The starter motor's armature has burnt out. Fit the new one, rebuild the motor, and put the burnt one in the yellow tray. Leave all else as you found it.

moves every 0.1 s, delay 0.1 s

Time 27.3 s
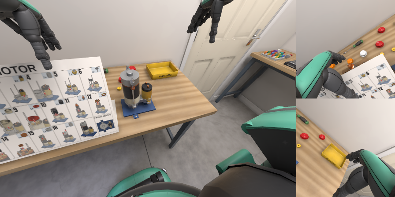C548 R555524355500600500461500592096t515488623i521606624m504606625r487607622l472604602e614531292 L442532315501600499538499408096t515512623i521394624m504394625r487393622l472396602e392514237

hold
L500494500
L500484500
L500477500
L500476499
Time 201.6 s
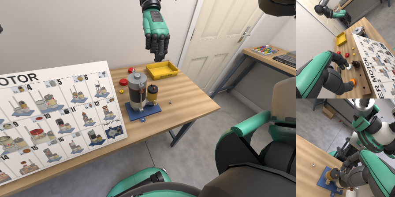C548 R513541339500600500537500407001t516540623i523556625m506556624r490543556l478542551e562489306 L414520307500600500416500446041t515481624i524425626m506425626r490460566l479461559e387520230

R452501487500479500500e447492486
R461504488500482500500e455496486
R476510492500489501500e475502494
R489513496500495501500e494506503
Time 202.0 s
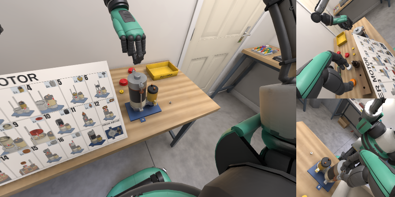C548 R494542333501600500562499422001t516540623i523556625m506556624r490543556l478542551e539485300 L414520307500600500416500446041t515481624i524425626m506425626r490460566l479461559e387520230

R498511499
hold
hold
hold
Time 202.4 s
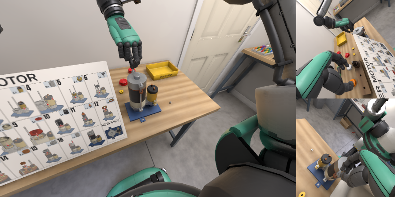C548 R493545333500600499564499423001t516540623i523556625m506556624r490543556l478542551e537486301 L414520307500600500416500446041t515481624i524425626m506425626r490460566l479461559e387520229

hold
hold
R500500501
R500501502e502504504
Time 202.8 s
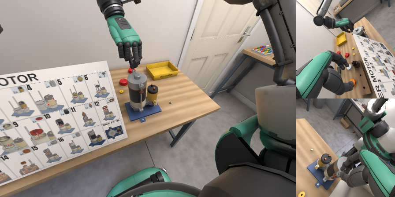C548 R493545333500600499564500423001t516540623i523556625m506556624r490543556l478542551e538486301 L414520307500600500416500446041t515481624i524425626m506425626r490460566l479461559e387520229

R500502501e504506506
R500503500e504505505
R500503500e503505505
R500503500e504505505
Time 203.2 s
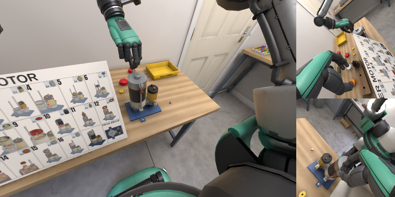C548 R493546333500600500564499423001t516540623i523556625m506556624r490543556l478542551e539489303 L414520307500600500416500446041t515481624i524425626m506425626r490460566l479461559e387520229

R500503500e505505504
R500503500e503504503
R500502500e503502501
Re501501501
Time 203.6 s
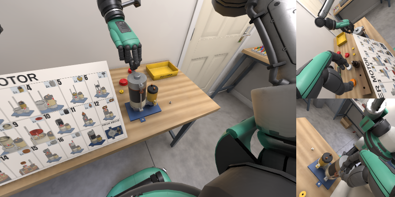C548 R493548333500600500564500423001t516540623i523556625m506556624r490543556l478542551e540490305 L414520307500600500416500446041t515481624i524425626m506425626r490460566l479461559e387520229

hold
hold
R501503499500509500500e508506506
R501505498500521500500e516512512
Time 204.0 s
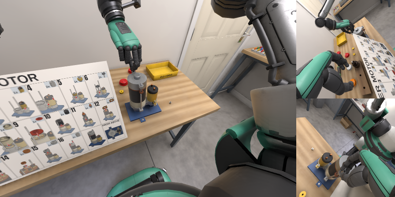C548 R493548333500600500563500422001t516540623i523556625m506556624r490543556l478542551e540491305 L414520307500600500416500446041t515481624i524425626m506425626r490460566l479461559e387520230

R501505499500537500500e531521518
R501502499500550500500t501508497i499495498m500497499e544528521
R501501499500557500500e554530517
R501501499500559500500e558527510
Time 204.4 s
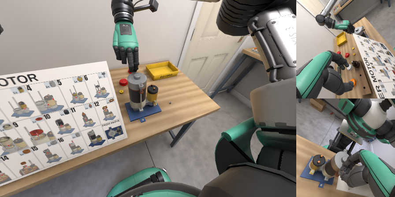C548 R493549333500600500509500400001t516539623i523556625m506554624r490543556l478542551e552498311 L414520307500600500416500446041t515481624i524425626m506425626r490460566l479461559e387520229

R501501499499559500500e560524502
R500501500500559501500
R500501500500559501500e553500484
R500500499500558501500
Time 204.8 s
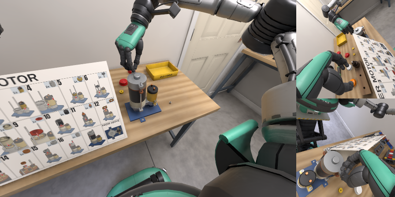C548 R493549333501600500423501436001t516539623i523556625m506554624r490543556l478542551e581506311 L414520307500600500416500446041t515481624i524425626m506425626r490460566l479461559e387520229

R500500499500558501500
R500501500500557500500e533485474
R499500500500554501500
R499500499500550501500
